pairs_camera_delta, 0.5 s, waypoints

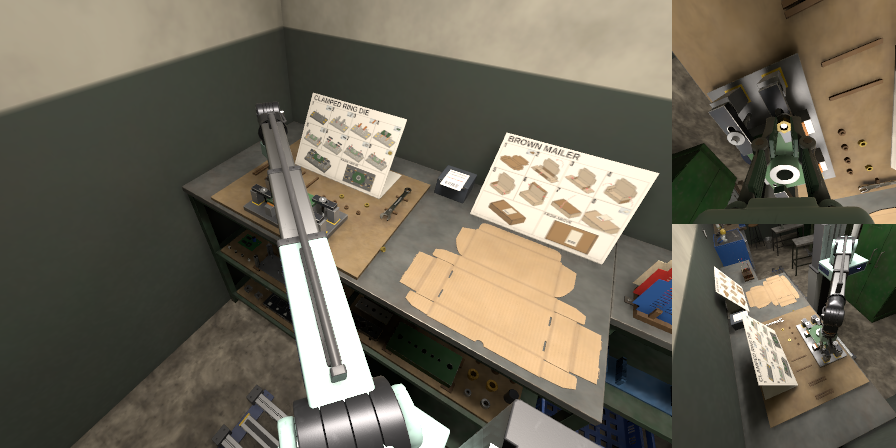R -209 -177 1138, 0 72 70, 81 -40 42, 16. Base. Camera 792, 0 -72 -70

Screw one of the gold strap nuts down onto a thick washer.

position x=+0 y=+0 z=+0 rotation rx=+0.0 ry=+3.1 rz=+3.0 grip=+15 | base forward=+0 left=+0 turn_left=+0.0
